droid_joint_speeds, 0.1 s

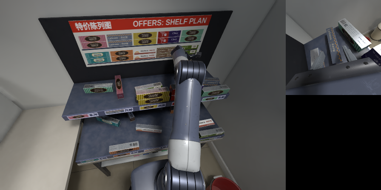R joints 17 58 40 -50 83 -86, 611 -352 368, -19 -74 -64, -97 25 0, 61. Torso joints 579. Base. Head -10 46. Camera 21 139 840, 69 -12 -72, -17 -99 0

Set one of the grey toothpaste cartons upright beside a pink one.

[0.07, 0.02, 0.14, -0.02, -0.18, 0.05, 0.44, -0.001, 0.000, 0.000, 0.00, 0.00, 0.00]
